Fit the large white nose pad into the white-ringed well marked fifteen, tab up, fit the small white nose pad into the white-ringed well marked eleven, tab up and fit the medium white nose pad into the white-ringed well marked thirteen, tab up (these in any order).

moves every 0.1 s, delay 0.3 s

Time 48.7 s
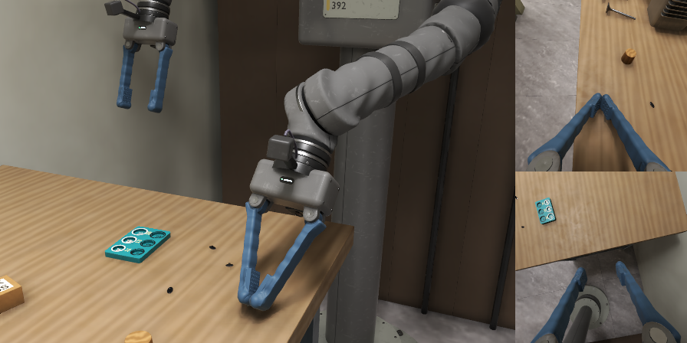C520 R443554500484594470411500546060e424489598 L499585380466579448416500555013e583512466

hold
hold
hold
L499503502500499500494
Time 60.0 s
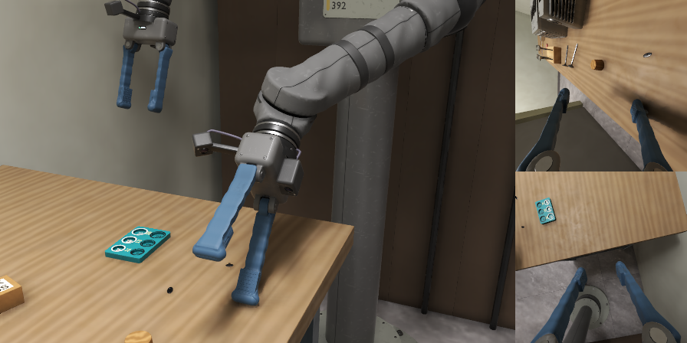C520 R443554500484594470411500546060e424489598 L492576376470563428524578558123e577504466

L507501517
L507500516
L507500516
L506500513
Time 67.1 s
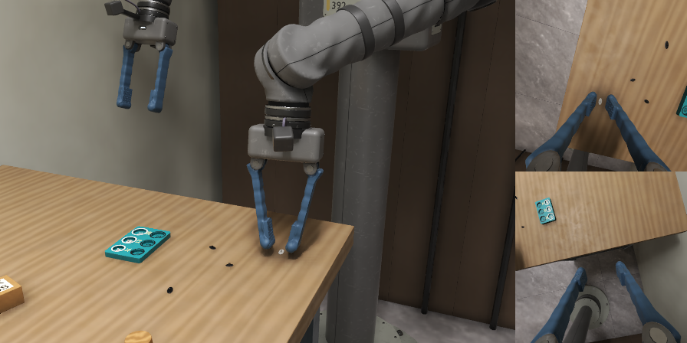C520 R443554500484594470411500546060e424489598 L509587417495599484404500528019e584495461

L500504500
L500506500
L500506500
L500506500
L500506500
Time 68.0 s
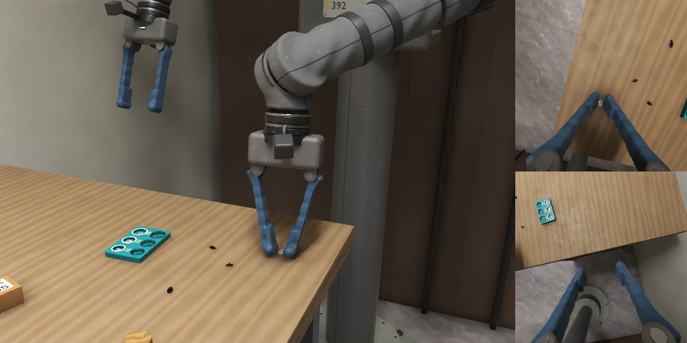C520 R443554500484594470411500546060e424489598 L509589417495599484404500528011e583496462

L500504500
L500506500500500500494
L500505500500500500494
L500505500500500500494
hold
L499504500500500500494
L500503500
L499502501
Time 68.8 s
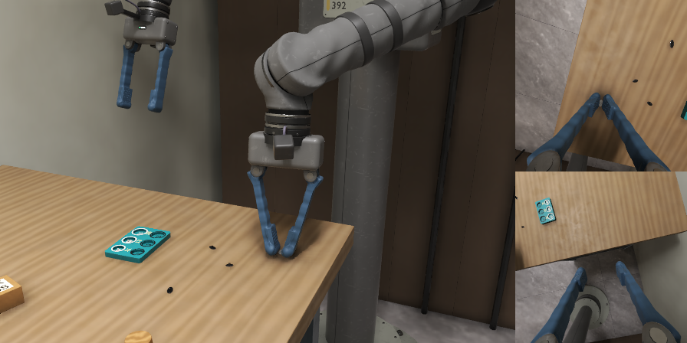C520 R443554500484594470411500546060e424489598 L509589417495599484404500528001e583497462

hold
hold
L500501500
hold
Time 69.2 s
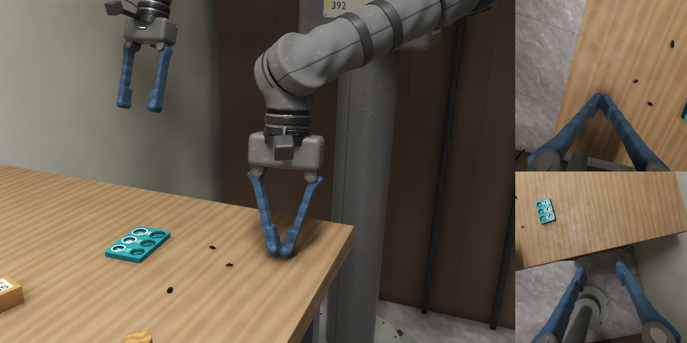C520 R443554500484594470411500546060e424489598 L509589417495599484404500527000e583497462

L500499500
L499496500499500500500
L495493502497503501500
L489491505495507502500
L477490510493510502500
L464491516492512503500
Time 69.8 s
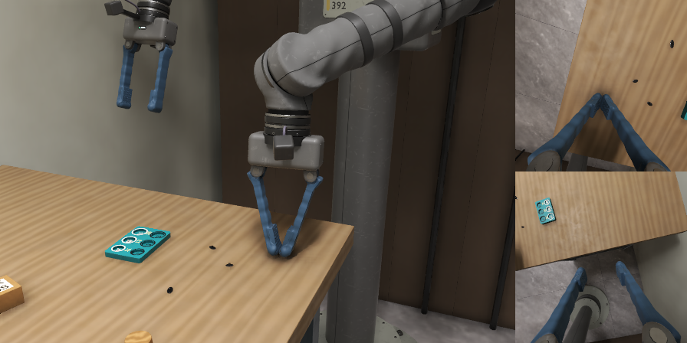C520 R443554500484594470411500546060e424489598 L509589417495599484404500528000e583496462

L451493522491514504500
L442495525491514504500
L437497526491514505500
L434498525491514505500
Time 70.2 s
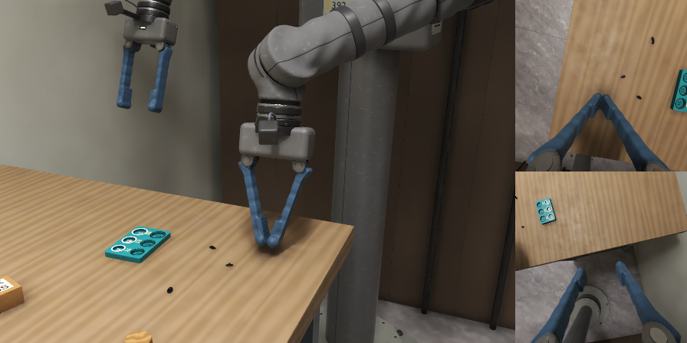C520 R443554500484594470411500546060e424489598 L501586421491597477407500538000e580494463

L432499522491514506500
L432499518491514506500
L435500512491514507500
L442501507491514507500
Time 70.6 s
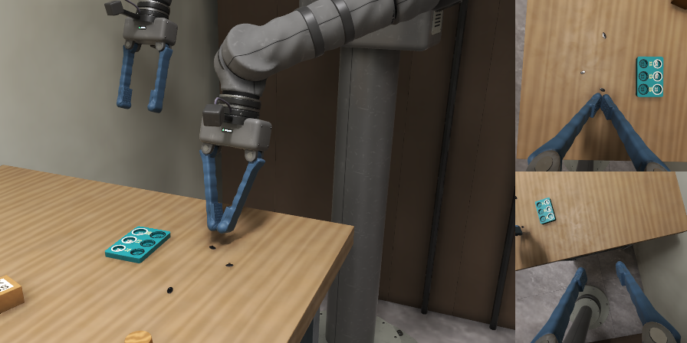C520 R443554500484594470411500546060e424489598 L482585429482594470414500552000e567497471

L454500500491514508500
L467500496491514508500
L479500495493511506500
L488500495495508505500
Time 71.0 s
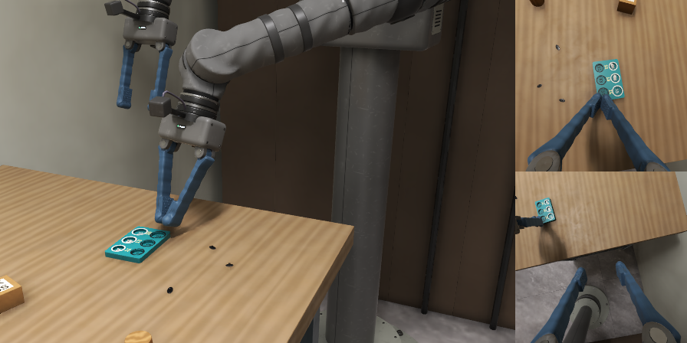C520 R443554500484594470411500546060e424489598 L462585433471589466423500564000e555503483

L493501497498505503500
L497500498
hold
hold
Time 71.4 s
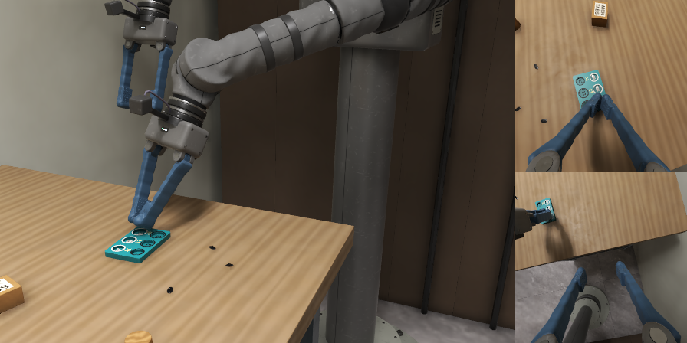C520 R443554500484594470411500546060e424489598 L454585432461585463432500573000e554505485

hold
L500501500
L499503500
hold
L499503500500500500510
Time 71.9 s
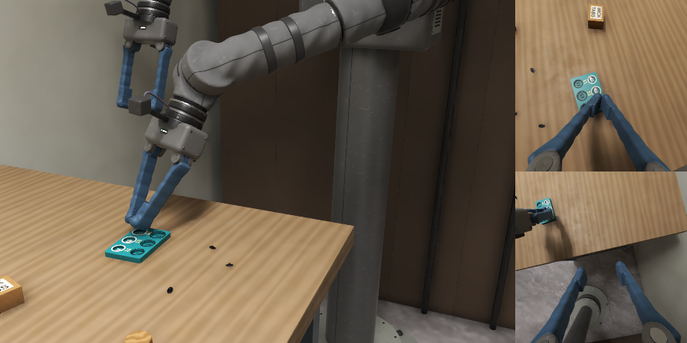C520 R443554500484594470411500546060e424489598 L454585431460584464433500574000e554506484

hold
L500501501
hold
L500500500500500500505
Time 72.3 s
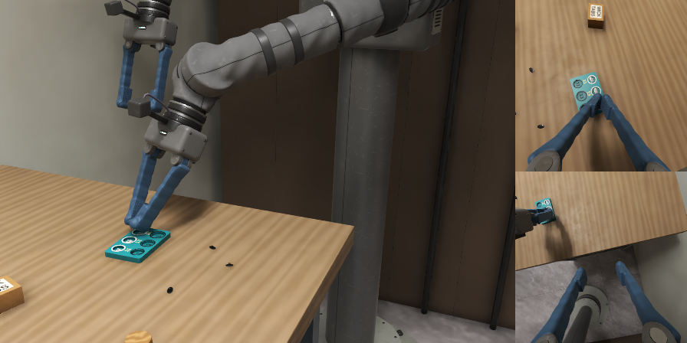C520 R443554500484594470411500546060e424489598 L454586431460584464433500574000e554507486

L501500500500500500496
hold
hold
hold
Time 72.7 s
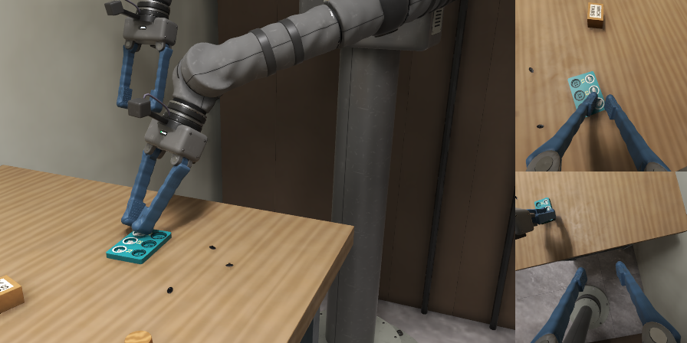C520 R443554500484594470411500546060e424489598 L454586432460584464433500574011e554507485

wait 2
L500494500
L501486500
L505474501
L511464502500500500540
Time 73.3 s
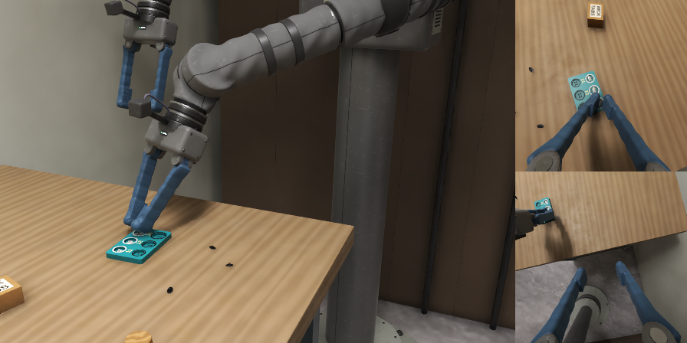C520 R443554500484594470411500546060e424489598 L454586432460584464433499574007e554506485

L521457505500500499540
L530454507500500499540
L538455510501500499540
L544459511501500500540
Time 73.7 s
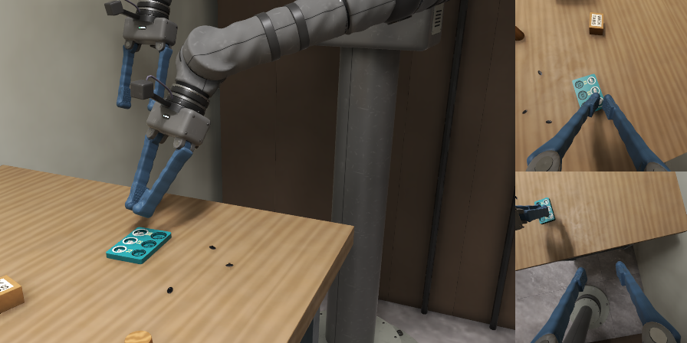C520 R443554500484594470411500546060e424489598 L457576432460584463433500574007e560497477

L546465511501500500535
L545471511
L538478510
L530484508
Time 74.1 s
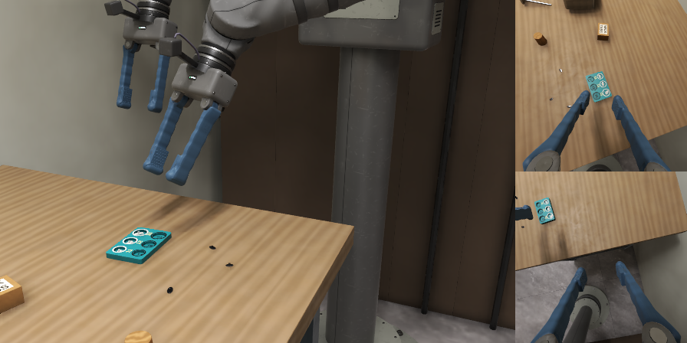C520 R443554500484594470411500546060e424489598 L469562435460584463433500574047e575483465

L519491505
hold
hold
hold
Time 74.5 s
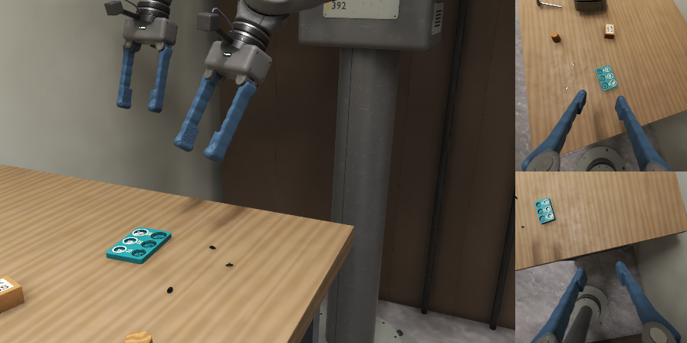C520 R443554500484594470411500546060e424489598 L480556438459584463433500574060e586476461

hold
hold
hold
hold
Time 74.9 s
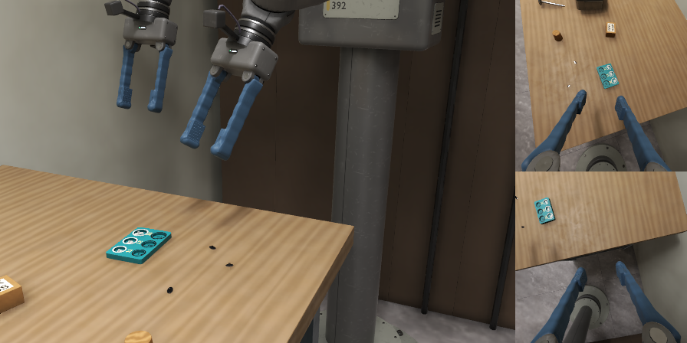C520 R443554500484594470411500546060e424489598 L481556438460584464433500574060e586475461

hold
hold
hold
hold
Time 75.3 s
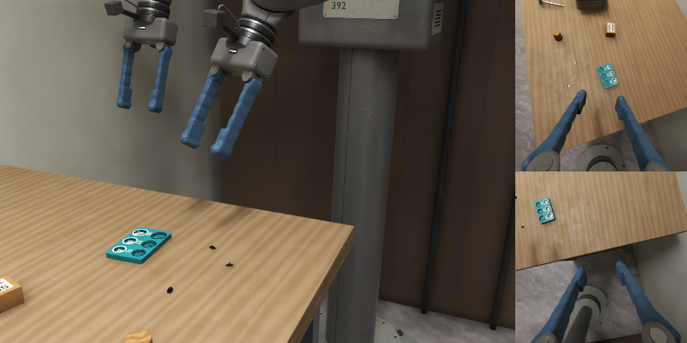C520 R443554500484594470411500546060e424489598 L481556438460584464433500574060e586475461

hold
hold
hold
hold
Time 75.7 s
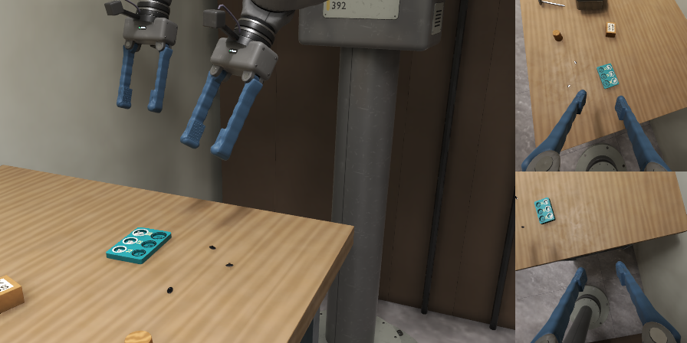C520 R443554500484594470411500546060e424489598 L481556438460584464433500574060e586475461

done
